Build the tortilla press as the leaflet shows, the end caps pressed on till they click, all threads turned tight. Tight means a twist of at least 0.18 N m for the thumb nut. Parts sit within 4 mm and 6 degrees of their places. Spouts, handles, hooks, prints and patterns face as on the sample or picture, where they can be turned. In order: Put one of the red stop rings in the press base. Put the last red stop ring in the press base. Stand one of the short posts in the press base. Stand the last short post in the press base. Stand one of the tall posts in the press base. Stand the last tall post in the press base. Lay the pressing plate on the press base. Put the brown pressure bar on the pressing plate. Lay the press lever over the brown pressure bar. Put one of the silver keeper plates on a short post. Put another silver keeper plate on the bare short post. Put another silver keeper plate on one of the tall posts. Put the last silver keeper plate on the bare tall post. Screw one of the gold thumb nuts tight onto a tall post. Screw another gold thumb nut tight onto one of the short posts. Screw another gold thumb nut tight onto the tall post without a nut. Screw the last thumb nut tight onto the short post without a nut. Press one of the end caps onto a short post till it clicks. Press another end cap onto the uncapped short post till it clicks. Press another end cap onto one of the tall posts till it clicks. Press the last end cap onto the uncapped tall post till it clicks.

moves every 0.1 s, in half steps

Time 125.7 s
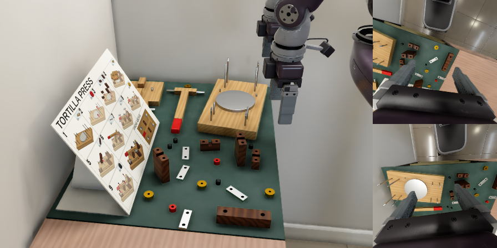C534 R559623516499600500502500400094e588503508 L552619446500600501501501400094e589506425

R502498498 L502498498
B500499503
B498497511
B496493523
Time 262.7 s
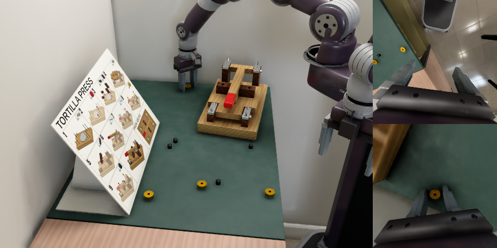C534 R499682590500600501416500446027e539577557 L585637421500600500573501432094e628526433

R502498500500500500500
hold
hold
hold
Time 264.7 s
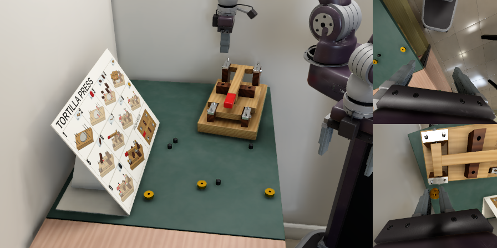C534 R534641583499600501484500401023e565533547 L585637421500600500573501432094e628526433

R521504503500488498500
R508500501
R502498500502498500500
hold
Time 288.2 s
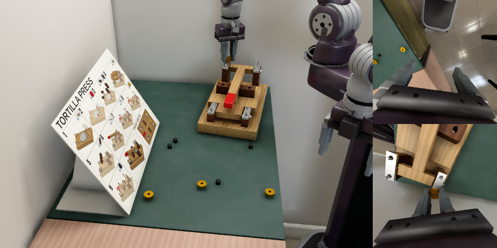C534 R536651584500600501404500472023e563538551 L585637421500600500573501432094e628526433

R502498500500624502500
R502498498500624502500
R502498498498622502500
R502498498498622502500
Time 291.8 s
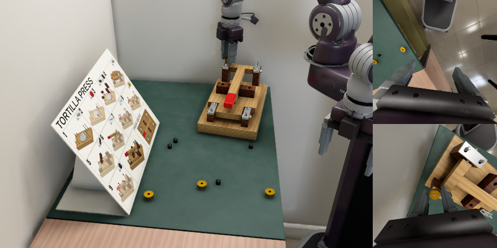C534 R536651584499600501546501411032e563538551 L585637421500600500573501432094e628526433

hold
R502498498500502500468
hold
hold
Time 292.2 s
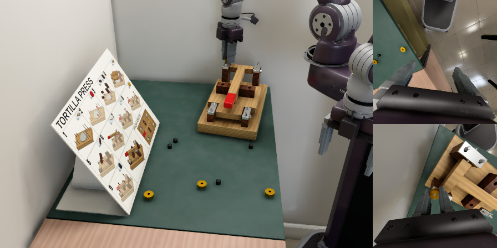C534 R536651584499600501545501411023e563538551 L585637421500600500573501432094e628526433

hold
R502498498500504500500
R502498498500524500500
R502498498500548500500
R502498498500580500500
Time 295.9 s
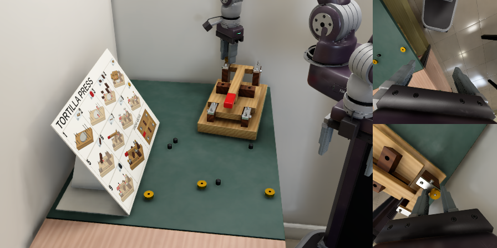C534 R536651584500600501437499578032e563538551 L585637421500600500573501432094e628526433

R502498500500420500500
R502498500500448500500
R502498500500476500500
hold
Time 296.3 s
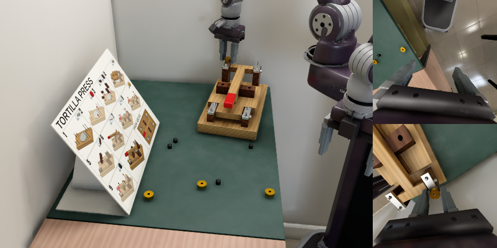C534 R536651584500600501416499554032e563538551 L585637421500600500573501432094e628526433

hold
R502498498500502502468
hold
hold
R502498498500500500500
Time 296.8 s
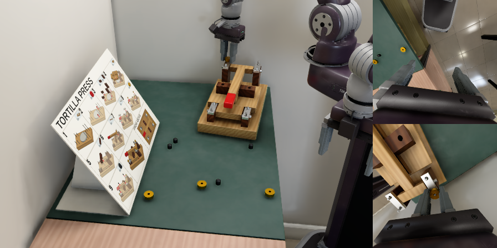C534 R536651584499600501416499554024e563538551 L585637421500600500573501432094e628526433

R502498498500508500500
R502498498500542500500
R502498498500574500500
R502498498500560500500
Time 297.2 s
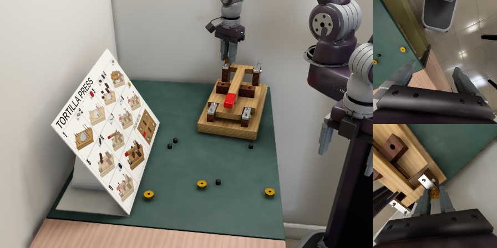C534 R536651584499600501433499575024e563538551 L585637421500600500573501432094e628526433

R502498498500526500500
hold
hold
R502498498500504500510
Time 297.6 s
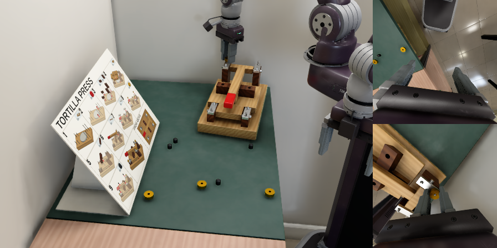C534 R536651584499600501442499581024e563538551 L585637421500600500573501432094e628526433

R502498498500504500507
hold
hold
hold
hold
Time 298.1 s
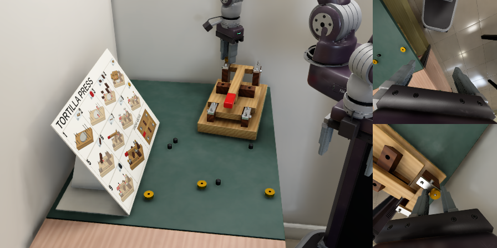C534 R536651584499600501443499582031e563538551 L585637421500600500573501432094e628526433

R502484500500498500500
R501468494500496500500
R502454471500482500500
R501452445500466500500
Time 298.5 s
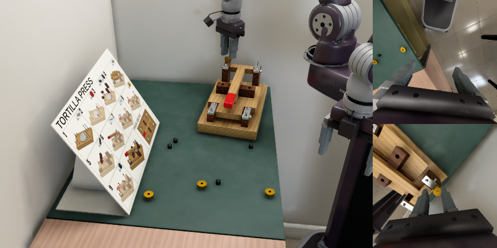C534 R536644580499600501436499577031e565534548 L585637422500600500573500432094e628526433

R501472415500446500500
R502494395500432500507e497470450 Le500502500
R505508384498422500500
R505512388498420500500
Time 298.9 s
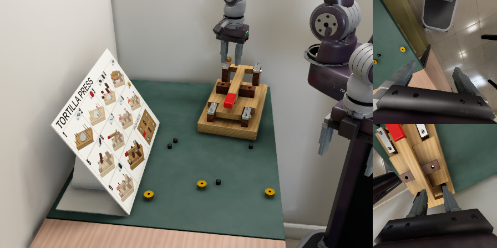C534 R536643559499600501407499538038e565528537 L585637421500600500573501432094e628526433

R507514388498420500500
R508512392500420500500
R508510394500418500500
R510510398498418500500
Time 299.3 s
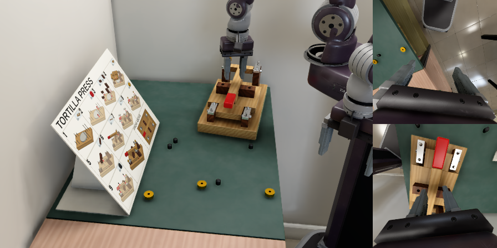C534 R537646537499600502402499481038e564526526 L585637421500600500573500432094e628526433

R511512400498420498500
R511512402498420498500
R512514397498420500500
R514518395498420500500
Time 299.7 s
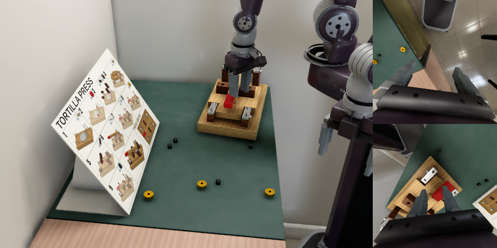C534 R539649517499600501427500432038e562526515 L585637421500600500573500432094e628526433

R518522393498424500500
R519526388498426500500
R517530389498432500500
R519534388498436498500
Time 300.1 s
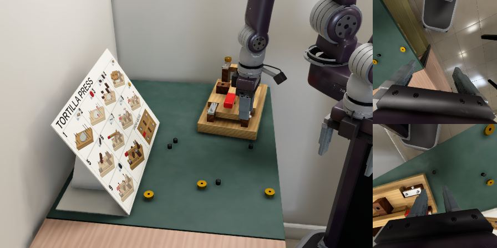C534 R542655495499600501469501405038e559530500 L585637421500600500573500432094e628526433

R522536390498438498500
R522538392498438500500
R524538394498442500500
R526538392498444500500
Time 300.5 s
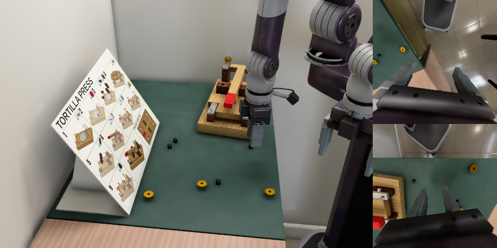C534 R545663472499600501511501401038e558537483 L585637421500600500573500432094e628526433

R528538393498448500500
R528538393498450500500
R529536399498456500500
R526534408496460499500
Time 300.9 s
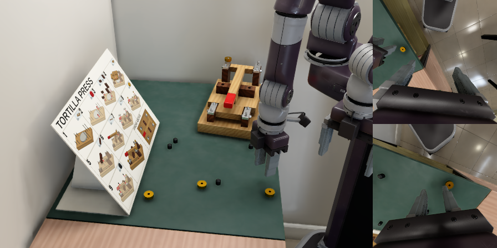C534 R550670451499600501544501410038e562545466 L585637421500600500573501432094e628526433

R521526431496470499500
R514516456498482500500
R507506479498490500500
hold
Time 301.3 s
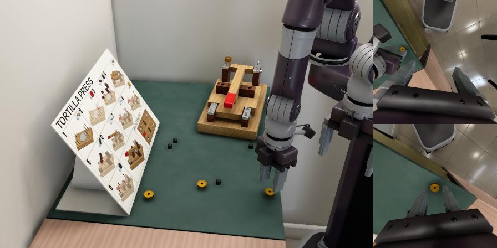C534 R553674443499600500555500416038e564550459 L585637421500600501573501432094e628526433

hold
hold
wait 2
R502500502
hold
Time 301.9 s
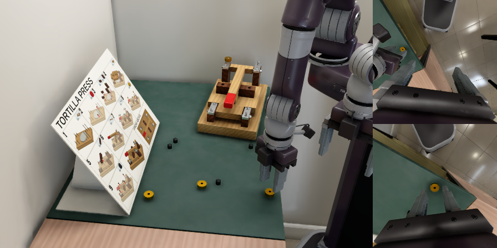C534 R553674443499600499555500416038e564550459 L585637421500600501573501432094e628526433

hold
R502498502
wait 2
R502506502
R502516502
R500528500500502500500
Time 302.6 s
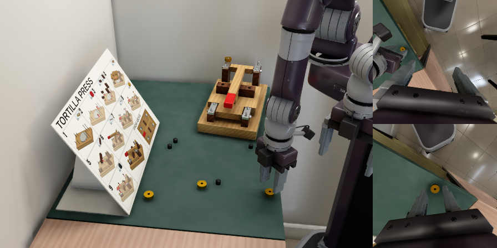C534 R553675443499600499555500416038e563551458 L585637421500600501573501432094e628526433

R500534500
R502530502
R502522502500500500500
hold
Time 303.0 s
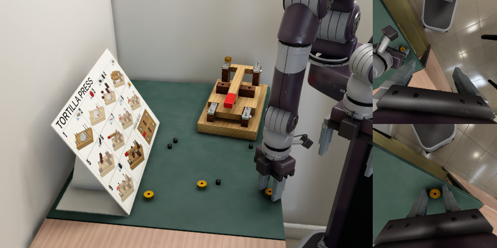C534 R552682443500600499554500416038e562557456 L585637421500600501573501432094e628526433

hold
R500498500
R502498500500500500462
hold
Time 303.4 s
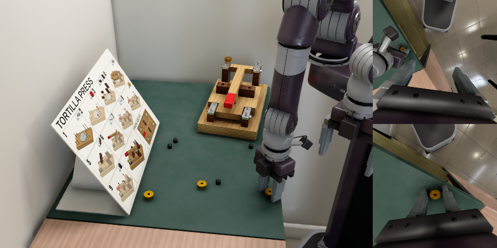C534 R553682443500600499554500416025e562557456 L585637421500600501573501432094e628526433

hold
hold
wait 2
R500484502
R497468508500498500500
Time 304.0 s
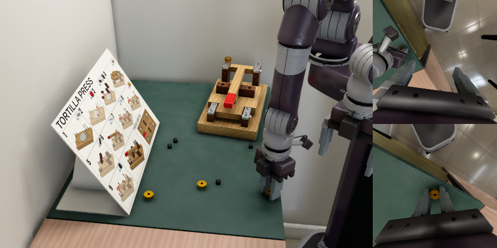C534 R553682443500600500554500416024e562556456 L585637421500600501573501432094e628526433

R488450528500494500500
R479440551500490500500
R468444575500492500500
R460454590502494500500
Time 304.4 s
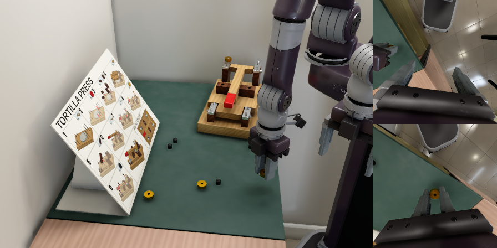C534 R548670452500600499558499419024e560546466 L585637421500600501573501432094e628526433

R457460597
R457462597
R457462599502496502500
R459462598502488502500
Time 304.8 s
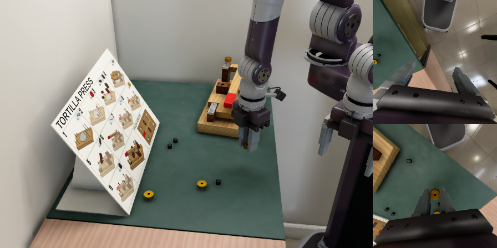C534 R539663472500600499560499420024e554538482 L585637421500600501573501432094e628526433

R458462594502468502500
R460462590502448500500
R466468579502432500500
R470474565502424502500
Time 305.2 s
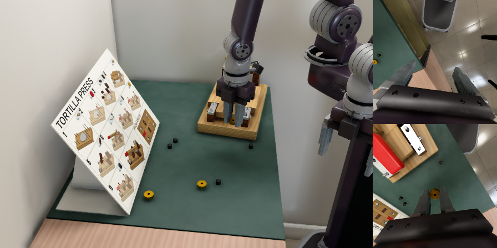C534 R531655491500600499583500444024e553533497 L585637421500600501573501432094e628526433

R477478554502422502500
R480478549502420502500
R480480547500420502500
R480482545500420500500
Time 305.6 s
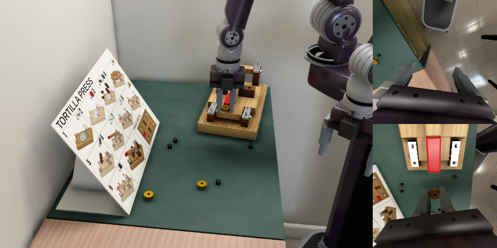C534 R526651501499600499600501497024e553530504 L585637421500600501573501432094e628526433

R480486545502420500500
R482490543502422500500
R484494543502422502500
R484498543500422502500
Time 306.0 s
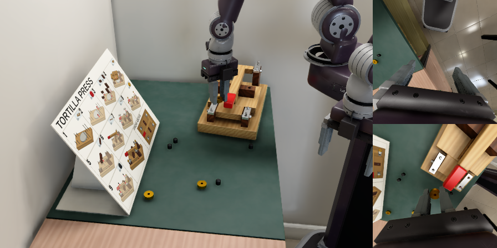C534 R522649510500600500586500551024e552530509 L585637421500600501573501432094e628526433

R484508543500422502500
R483518539500428502500
R490522530502444500500
R494520519502464500500
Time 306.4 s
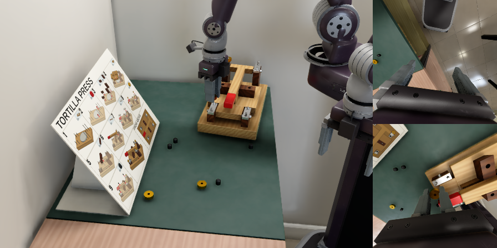C534 R518653518500600500551500586024e549533514 L585637421500600501573501432094e628526433

R499512508500482502500
R500502502500494502500
hold
hold
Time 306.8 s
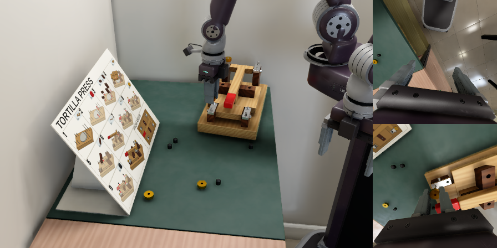C534 R517655519499600500543500590024e548535515 L585637421500600501573501432094e628526433

hold
hold
R504508499
R506518499
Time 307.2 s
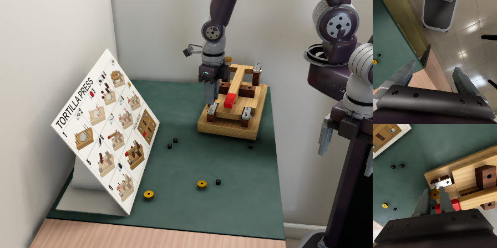C534 R517656519499600500544500590024e547535515 L585637421500600501573501432094e628526433

R504524499
R502524500
R502518500
R502512500
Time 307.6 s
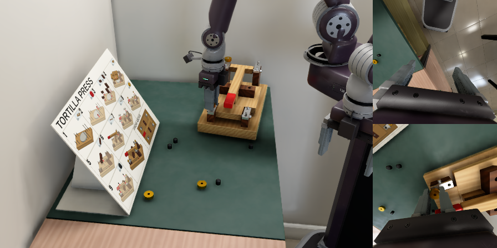C534 R517661519499600500544500590024e544539515 L585637421500600501573501432094e628526433

R504512499
R504514501
hold
hold
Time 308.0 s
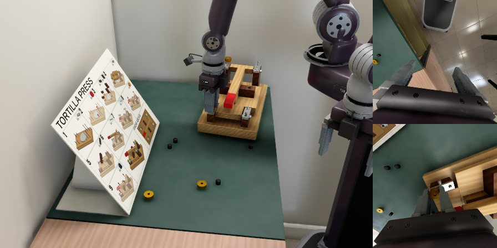C534 R517663519499600500544500590024e543541516 L585637421500600501573501432094e628526433

hold
R502502502500524500500
R504502501500552500500
R504502501500586500500
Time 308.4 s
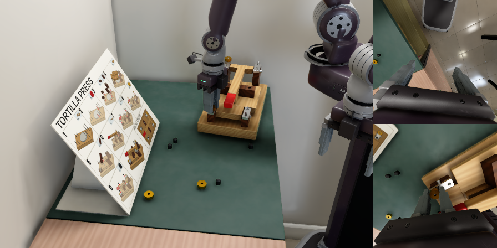C534 R517663519499600500564500577024e543541516 L585637421500600501573501432094e628526433

R504502501500610500500
R504502501500620500500
R504502501500622500500
R504502501500624500500
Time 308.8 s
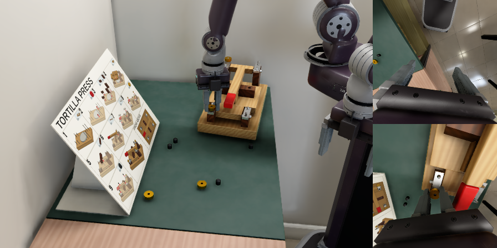C534 R518663519499600500600501502024e543541516 L585637421500600501573501432094e628526433

R504502501500626500500
R504502501500624500500
R504502499500626500500
R504502499500626500500
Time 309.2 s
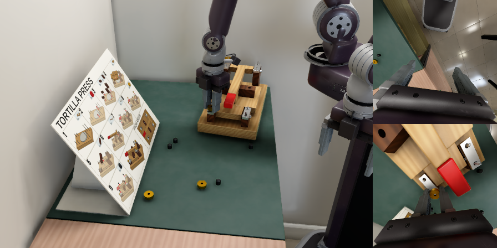C534 R518663519499600500573501431024e543541516 L585637421500600501573501432094e628526433

R504502499498624502500
R504502499500624502500
R504502499500626500500
R504502499498626500500
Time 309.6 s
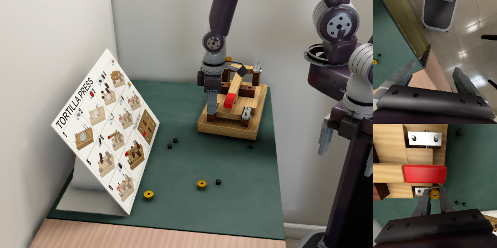C534 R518663519499600500482500402024e543541516 L585637421500600501573501432094e628526433

R504502499498626500500
R502502500500626500500
R502502500498624500500
R502502500498624500500
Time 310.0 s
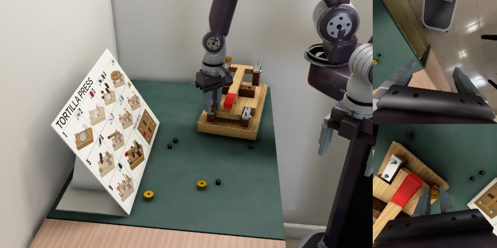C534 R518663519499600500412499452024e543541516 L585637421500600501573501432094e628526433

R502502500498626500500
R502502500498626500500
R502502500500626500500
R502502502500624500500
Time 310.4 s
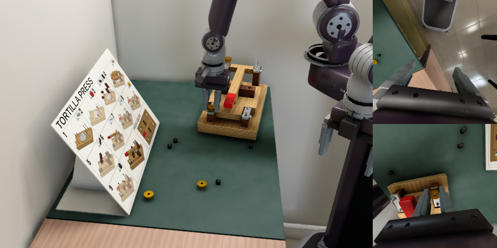C534 R518663519499600500407499537024e543541516 L585637421500600501573501432094e628526433

R502502502500624502500
R502502502500626500500
R502502502500622500500
R502502502500600502500
